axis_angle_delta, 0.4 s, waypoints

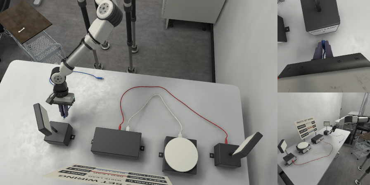R 913 -49 62, 52 2 -86, 2 -100 -1, 10. Base. Camera 1255 370 1089, -45 -5 -89, -13 99 1

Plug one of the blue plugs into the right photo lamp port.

position: 0.5 -0.4 -0.6; rotation: -0.70 0.16 -0.70 0.7; gripper: 0.0
base: 0.0 0.0 0.0
